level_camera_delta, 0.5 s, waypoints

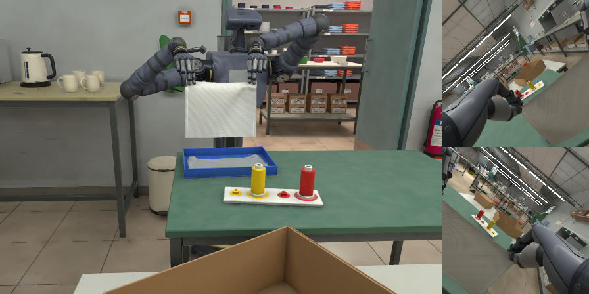R -109 186 1370, 14 88 -45, 25 -47 -85, 0, tips 15 40 125, 25 49 125, 6 49 126, -10 43 56, -22 42 51. L 123 184 1399, -2 88 -47, 4 47 88, 0, tips 15 -40 125, 24 -49 125, 7 -49 126, -10 -43 56, -22 -42 51. Base. Camera 465, 0 31 95, 100 -1 0

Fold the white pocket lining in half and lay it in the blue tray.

R507526444509499503500t501515495i497493497m499492496r500499500l501499501 L507526444509500500500t501485495i498508497m498508495r500500500l500500500 B500500500
